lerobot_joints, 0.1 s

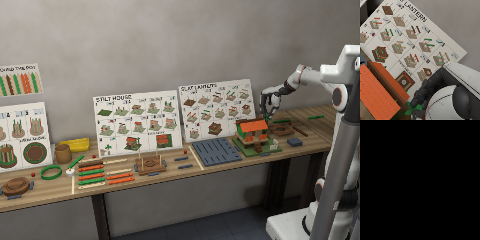R joints 16 3 102 16 53 -63, 637 -59 147, 3 3 -100, 95 30 3, 3, tips 21 54 176, 33 77 178, 9 80 178, -14 61 79, -31 59 72. Torso joints 312. Base. Camera -609 780 871, 85 -25 -46, -28 -96 -1
{"j1.pos": 15.9, "j2.pos": 3.5, "j3.pos": 101.7, "j4.pos": 16.4, "j5.pos": 53.0, "j6.pos": -62.8, "grip.pos": 3, "thumb_x.pos": 21.5, "thumb_y.pos": 53.8, "thumb_z.pos": 176.5, "index_x.pos": 33.5, "index_y.pos": 76.7, "index_z.pos": 178.0, "middle_x.pos": 8.7, "middle_y.pos": 80.3, "middle_z.pos": 177.9, "ring_x.pos": -14.5, "ring_y.pos": 60.6, "ring_z.pos": 79.3, "little_x.pos": -31.2, "little_y.pos": 59.4, "little_z.pos": 72.1, "t1.pos": 311.8, "forward.pos": 0.0, "left.pos": 0.0, "turn_left.pos": 0.0}

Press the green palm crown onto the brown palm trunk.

{"j1.pos": 16.0, "j2.pos": 3.6, "j3.pos": 101.7, "j4.pos": 16.5, "j5.pos": 53.1, "j6.pos": -62.9, "grip.pos": 0, "thumb_x.pos": 23.2, "thumb_y.pos": 69.2, "thumb_z.pos": 171.6, "index_x.pos": 31.9, "index_y.pos": 71.3, "index_z.pos": 176.0, "middle_x.pos": 8.9, "middle_y.pos": 72.0, "middle_z.pos": 174.7, "ring_x.pos": -14.8, "ring_y.pos": 61.1, "ring_z.pos": 79.0, "little_x.pos": -30.2, "little_y.pos": 58.6, "little_z.pos": 72.4, "t1.pos": 311.9, "forward.pos": 0.0, "left.pos": 0.0, "turn_left.pos": 0.0}
